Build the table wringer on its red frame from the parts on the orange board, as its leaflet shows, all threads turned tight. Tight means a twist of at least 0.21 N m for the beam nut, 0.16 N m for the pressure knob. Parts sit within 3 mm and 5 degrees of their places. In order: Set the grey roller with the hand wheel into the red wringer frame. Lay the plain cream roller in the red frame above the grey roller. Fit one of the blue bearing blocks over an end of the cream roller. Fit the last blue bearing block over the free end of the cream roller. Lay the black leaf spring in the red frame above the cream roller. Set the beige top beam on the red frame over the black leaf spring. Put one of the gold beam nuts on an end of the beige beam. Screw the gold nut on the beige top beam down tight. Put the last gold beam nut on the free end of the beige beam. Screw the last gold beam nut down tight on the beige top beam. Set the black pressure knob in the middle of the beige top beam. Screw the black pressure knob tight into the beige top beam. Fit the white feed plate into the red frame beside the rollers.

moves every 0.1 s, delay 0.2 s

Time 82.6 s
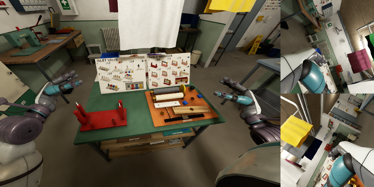C544 R604578340429485569570497571119t521486652i530630654m506630655e636608174 L424566342574484566564484425119t521513652i530370654m506370654e396644197 E477544

hold
B500499499
B498496496
B496492492
B495489487
B493485482
B491481478
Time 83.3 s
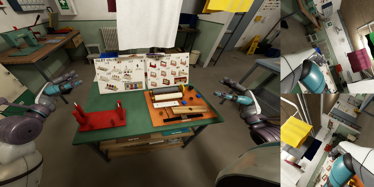C544 R604578340429485569570497571119t521486652i530630654m506630655e636608174 L424567342574484566564484425119t521513652i530370654m506370654e397644197 E477544

B490477475
B488475472
B487472468
B485469465
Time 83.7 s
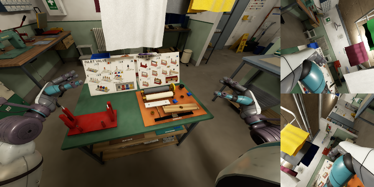C544 R604578340429485569570497571119t521486652i530630654m506630655e636608174 L424566342574484566564484425119t521513652i530370654m506370654e396644197 E477544

B484467462
B483465460
B483463458
B482462457
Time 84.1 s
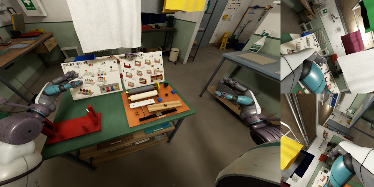C544 R604578340429485569570497571119t521486652i530630654m506630655e636608174 L424566342574484566564484425119t521513652i530370654m506370654e396644197 E477544

B481461456
B480461455
B481460455
B481461455
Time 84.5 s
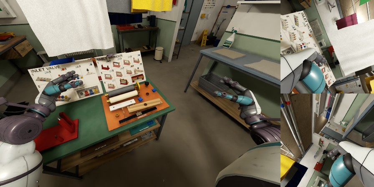C544 R604578340429485569570497571119t521486652i530630654m506630655e636608174 L424566342574484566564484425119t521513652i530370654m506370654e396644197 E477544

B481461456
B481462457
B482463458
B483465460
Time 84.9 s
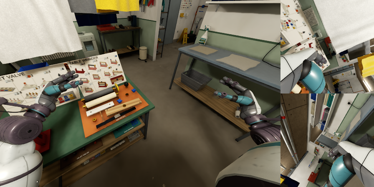C544 R604578340429485569570497571119t521486652i530630654m506630655e636608174 L424566342574484566564484425119t521513652i530370654m506370654e396644197 E477544

B485468463
B486470466
B487472468
B488475471
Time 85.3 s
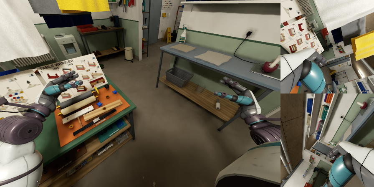C544 R604579340429485569570497571119t521486652i530630654m506630655e637608172 L424566342574484566564484425119t521513652i530370654m506370654e397644198 E477544

B490478475
B492482479
B493485483
B495489488
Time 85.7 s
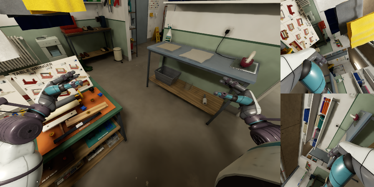C544 R604579340429485569570497571119t521486652i530630654m506630655e636608173 L424566342574484566564484425119t521513652i530370654m506370654e397644198 E477544

B497492492
hold
hold
hold
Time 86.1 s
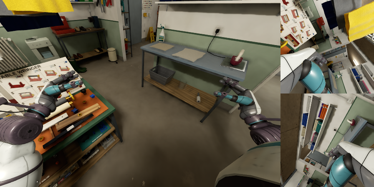C544 R604578340429485569570497571119t521486652i530630654m506630655e635608174 L424566342574484566564484425119t521513652i530370654m506370654e396644197 E477544

hold
hold
hold
hold
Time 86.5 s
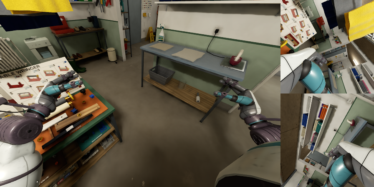C544 R604578340429485569570497571119t521486652i530630654m506630655e636608174 L424566342574484566564484425119t521513652i530370654m506370654e396644197 E477544

hold
hold
R500496500 L500496500e504499502
R500490500e498496501 L500488500e508495504
R500482500501500500500e497491501 L500479500501500500500e511488505
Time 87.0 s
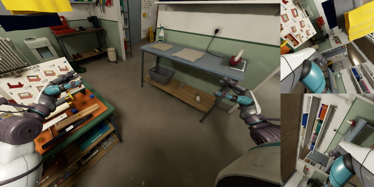C544 R604578340429485569570497571119t521486652i530630654m506630655e636608174 L424566342574484566564484425119t521513652i530370654m506370654e397644197 E477544

R501475500e498488502 L501474500e511482506
R501469500e499486503 L501469499e509479508
R500472500e499487502 L500472499500500501500e508479505
R500477500500500500500e498487501 L500475500e507478502
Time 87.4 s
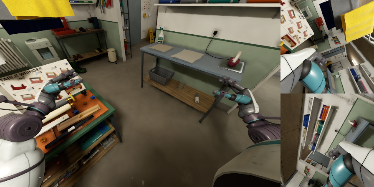C544 R603578342429484569570497571119t521486652i530630654m506630655e634611177 L423565344574484566564485425119t521513652i530370654m506370654e399646201 E477544

R500478500501501501500e497488501 L500477500e506477500
R500478499e497488501 L500477500e506476499
R501478499500500500500e497488501 L500478500500500500500e507476498
R501478500e497489502 L500477499e507476498
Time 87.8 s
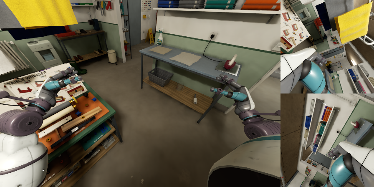C544 R601577346429483569570497571119t521486652i530630654m506630655e632617182 L422564348574484566564486425119t521513652i530370654m506370654e400648207 E477544

R501480500e497491503 L500480499e508476496
R500483500e495493502 L500485500e509477494
R500488500499500499500e494494501 L500492501499500499500e510478491
R500496501498500499500e494498501 L500500501e510486492
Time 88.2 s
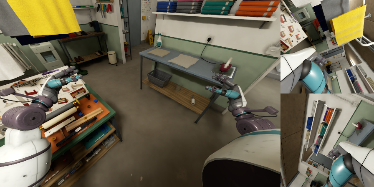C544 R599580352429483569570497571119t521486652i530630654m506630655e628624189 L419566353574484566564486424119t521513652i530370654m506370654e401649212 E477544

R500502501e496500500 L499506501498500500500e507496496
Re499501499 Le503502500
hold
hold
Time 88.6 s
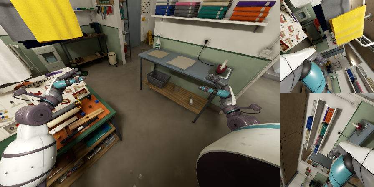C544 R596586359429485569570497572119t521486652i530630654m506630655e623631195 L416574360574484566564484425119t521514652i530370654m506370654e402651215 E477544

hold
E509499
E532497
E564495
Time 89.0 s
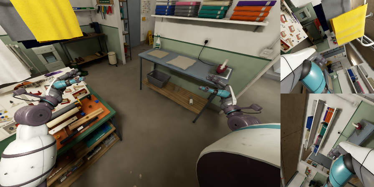C544 R596585358429485569570497572119t521486652i530630654m506630655e623631195 L416573360574485566564484425119t521514652i530370654m506370654e402651215 E477544

E599492
E626490
E642489
E644489
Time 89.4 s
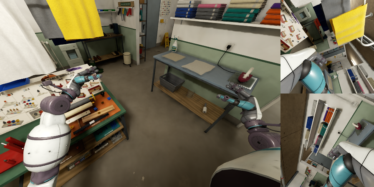C543 R628586327450485585587497550119t521486652i530630654m506630655e609631163 L455574377589485543541484410119t521514652i530370654m506370654e402651242 E493542

E633489
E608491
E573494
hold
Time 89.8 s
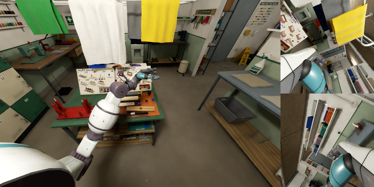C541 R660586250500485599600497500119t521486652i530630654m506630655e562632116 L536574379599485493491484402119t521514652i530370654m506370654e422652289 E523540

hold
hold
hold
hold
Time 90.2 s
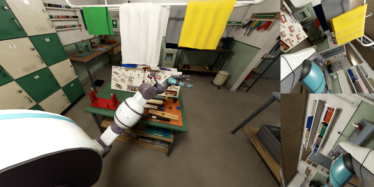C539 R661587209524485596597497475119t521486652i530630654m506630655e532632104 L572575366594485469467484407119t521514652i530370654m506370654e440653306 E537539

hold
L499501501
L492507505503500503500t500497501i500503501m500504500
L484514511507500507500t500493501i500507501m500507500
R499500500 L478523517510500511500t500490501i500510501m500510500
L476529521512499513500t500489500i500511500m500511500
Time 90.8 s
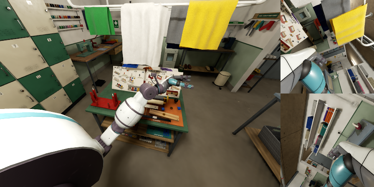C539 R661587208525485596597497475119t521486652i530630654m506630655e532632104 L572576366594487468467485407119t521513652i530371654m506370654e438652307 E537539

L477533524512499514500t500490500i500510500m500511500
L479533526512499514500t500489500i500510500m500511500
L481531528511498515500t500489500i500510500m500511500
L483530531510498515500t500488500i500511500m500511500
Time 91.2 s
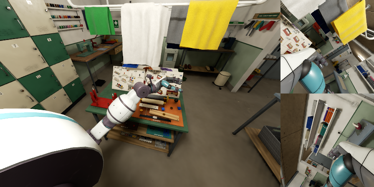C539 R661587208524485596597497475119t521486652i530630654m506630655e532632104 L563589374595508469469494405096t522500653i530384655m506384654e421645313 E537539

L485529532509498516500t500489500i500511500m500512500
L487529534508497517500t500489500i500511500m500511500
L489528534507497518500t500497500i500502500m500501500
L490527534507497518500t501486499i500509499m500504499
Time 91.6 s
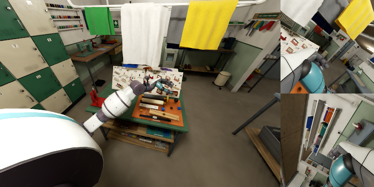C539 R661587208524485596597497475119t521486652i530630654m506630655e532632104 L555604389590535475472503404066t522485653i530399655m506399655e409634322 E537539

L491526535507497518500t500501500i500502500m500502500
L492526536506497518500t500499500
L493526536506497518500t499503500
L494526537507497518500
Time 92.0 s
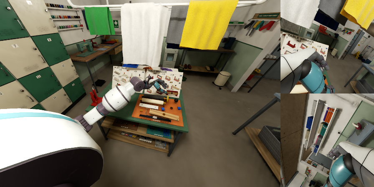C539 R661587208525485596597497475119t521486652i530630654m506630655e532632104 L551616402581556482474506403051t522476653i530406654m506403654e409628328 E537539

L495526537507497518500
L496525537506496518500
L496525535505497518500
L497525534504497519500
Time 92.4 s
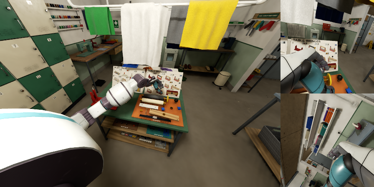C539 R661587208525485596597497475119t521486652i530630654m506630655e532632104 L547628418565576490476508403054t521479653i530405655m506404654e413623336 E537539

L498525533503497519500
L500525532502498519500
L500526531502499519500
L500527530502499519500
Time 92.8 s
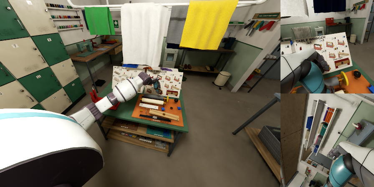C539 R661587208525485596597497475119t521486652i530630654m506630655e532632104 L545639433543590497478507403054t521479653i530405655m506404654e423618344 E537539

L501530526501499519500
L501530523501499518500
L502526515501500515500e527492509
L502521508501500512500
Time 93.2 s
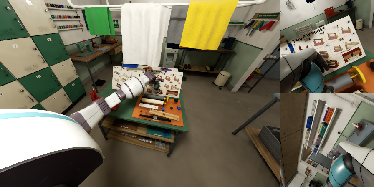C539 R661587208525485596597497475119t521486652i530630654m506630655e532632104 L544651445517598498478502403054t521479653i530405655m506404654e437614350 E537539

L501512503
L501505501501500502500
L500500500
hold
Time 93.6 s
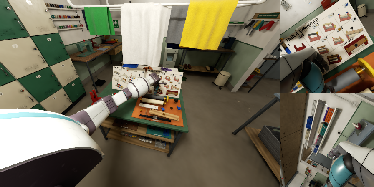C539 R661587208525485596597497475119t521486652i530630654m506630655e532632104 L543660450501600499478499403054t521479653i530405655m506404654e446612353 E537539

hold
Le507510494
Le514519488
L501502499e518524484
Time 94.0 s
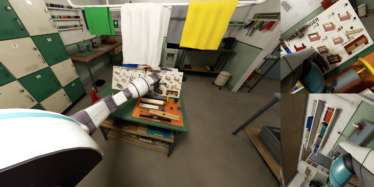C539 R661587208525485596597497475119t521486652i530630654m506630655e532632104 L543660450500600500477500403054t521479653i530405655m506404654e447613352 E537539

Le520523483
Le522522483
Le524520482
L500502499e525519482
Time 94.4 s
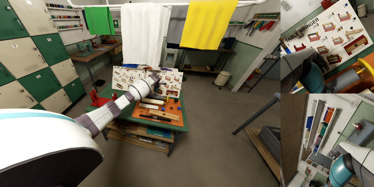C539 R661587208525485596597497475119t521486652i530630654m506630655e532632104 L544660450501600499477500403054t521479653i530405655m506404654e453620347 E537539

Le527517482
Le528516482
Le530513482
Le531511483
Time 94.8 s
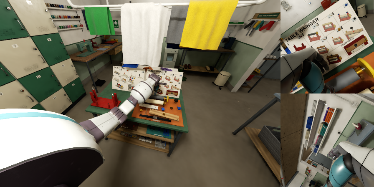C539 R661587208525485596597497475119t521486652i530630654m506630655e532632104 L543660450501600499478500403054t521479653i530405655m506404654e463628340 E537539

L501500499e526508486
Le514504492
L500500500
hold
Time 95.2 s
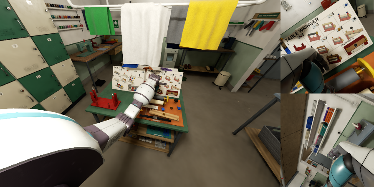C539 R661587208525485596597497475119t521486652i530630654m506630655e532632104 L543660450501600499478500403054t521479653i530405655m506404654e474633333 E537539

hold
hold
L501510498
L501521497500501501500
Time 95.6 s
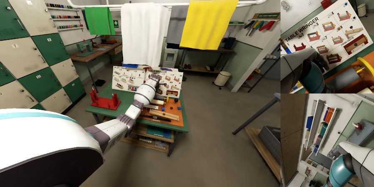C539 R661587208525485596597497475119t521486652i530630654m506630655e532632104 L543660450501600500478500403054t521479653i530405655m506404654e475633332 E537539

R500500500 L501529496
L501527498t500499500i500502500m500502500
L501526498t500495500i500506500m500505500
L500522499t500492500i500509500m500508500
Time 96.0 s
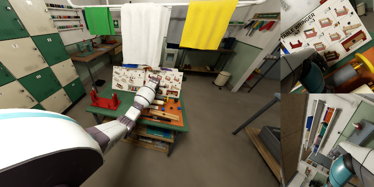C539 R661587208525485596597497475119t521486652i530630654m506630655e532632104 L543667449500600500477500403054t521479653i530405655m506404654e475635330 E537539

L500512500t500489500i500506500m500510500
Li500506500m500505500
Lt500501500i500502500m499500500
Lt501489498i500510498m500503499
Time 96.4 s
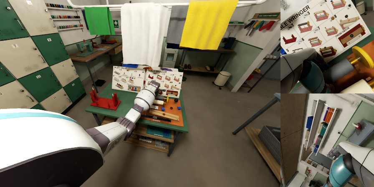C539 R661587208525485596597497475119t521486652i530630654m506630655e532632104 L544676449500600500477500403041t521473653i530412655m506412655e475636329 E537539

Lt502476494i500518495m500508497
Lt503466490i500524493m501512496
hold
Lt503466490i499524493m500512497
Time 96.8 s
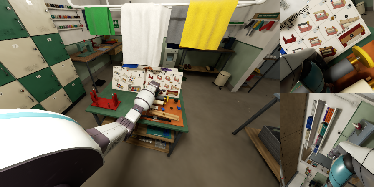C539 R661587208525485596597497475119t521486652i530630654m506630655e532632104 L544676449500600500477500403038t521472653i530414655m506413654e475636328 E537539

Lt503467490
Lt503468490i499523493
L500497500t503471492i500521494m501510497
L500484500t503473493i500519495
L498469499501500500500t503474493m501509497
L487455497507500498500t502475493i499518495
L472453494513500497500t502477494i499516495m500508497
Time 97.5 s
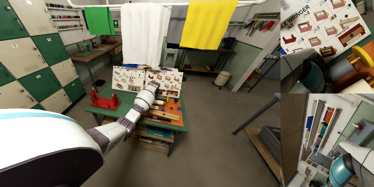C539 R661587208525485596597497475119t521486652i530630654m506630655e532632103 L544673448500600500477500403037t521472653i530415655m506414655e474636328 E537539

L459461491516500496500i499516496
L452466492517500496500t502478495
L449474491516500496500t502477494
L447476492515500497500
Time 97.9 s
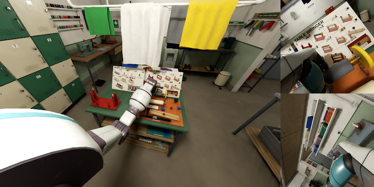C539 R661587208524485596597497475119t521486652i530630654m506630655e532632104 L532656447504598519477519405037t522472653i529415655m506414654e459645321 E537539

L447478491513500497500
L447479492510500498500
L447480493506500499500t502475494
L446480494
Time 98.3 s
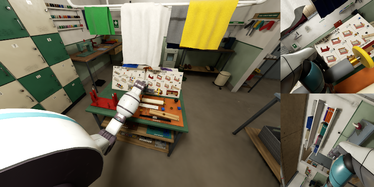C539 R661587208524485596597497475119t521486652i530630654m506630655e532632104 L510646444509592538479539411038t522472653i529415655m506414654e439650310 E537539

L445482494
L445483494
L445483493
L445483493
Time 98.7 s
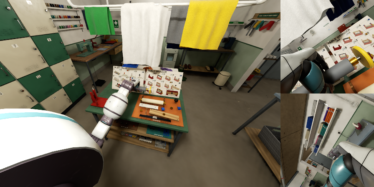C539 R661587208524485596597497475119t521486652i530630654m506630655e532632104 L491640442509590542479543412038t521472653i529415655m506414654e426649307 E537539

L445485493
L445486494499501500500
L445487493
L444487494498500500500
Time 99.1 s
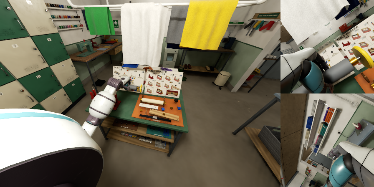C539 R661587208524485596597497475119t521486652i530630654m506630655e532632104 L468634440509590542479543412037t521472653i529415655m506414654e408646303 E537539

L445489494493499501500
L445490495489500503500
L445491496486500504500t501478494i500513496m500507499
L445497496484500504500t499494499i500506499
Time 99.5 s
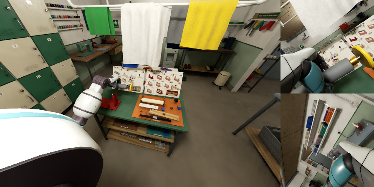C539 R661587208524485596597497475119t521486652i530630654m506630655e532632104 L445630437509592538478539411029t522468653i529419654m506417653e393639299 E537539

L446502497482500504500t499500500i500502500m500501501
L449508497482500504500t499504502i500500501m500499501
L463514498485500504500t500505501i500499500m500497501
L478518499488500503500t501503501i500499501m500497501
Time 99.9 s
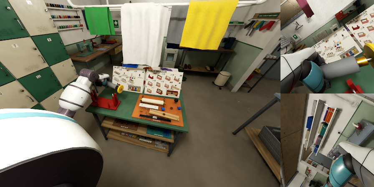C539 R661587208524485596597497475119t521486652i530630654m506630655e532632104 L419630434503599514476514404014t520458651i529425653m506423653e377624304 E537539

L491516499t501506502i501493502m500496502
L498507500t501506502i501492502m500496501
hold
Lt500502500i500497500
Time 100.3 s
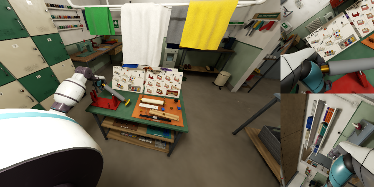C539 R661587208525485596597497475119t521486652i530630654m506630655e532632104 L410636434500600500475500403023t521464652i530422654m506420654e375620306 E537539

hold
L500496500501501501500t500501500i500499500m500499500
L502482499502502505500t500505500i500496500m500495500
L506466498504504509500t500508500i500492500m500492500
